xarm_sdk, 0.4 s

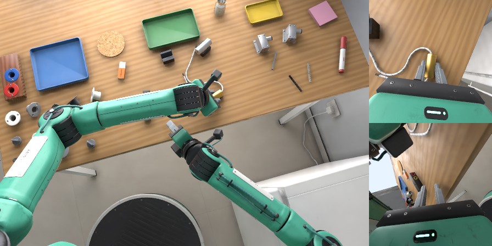R 524 78 31, 38 68 -62, -18 -61 -77, 22. L 679 -2 19, 44 -28 -85, -53 -85 0, 24. Camera 359 -42 1023, 19 9 -98, 42 -91 0
right.set_servo_cartesian([524.1, 78.1, 31.3, -128.8, -6.2, -23.9])
right.set_gripper_position(170)
left.set_servo_cartesian([679.3, -1.9, 19.2, -179.9, -31.5, -31.9])
left.set_gripper_position(188)

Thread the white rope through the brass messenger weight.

right.set_servo_cartesian([523.4, 79.4, 31.4, -128.8, -6.2, -23.9])
left.set_servo_cartesian([679.1, -1.7, 19.9, -180.0, -31.5, -31.9])
left.set_gripper_position(8)
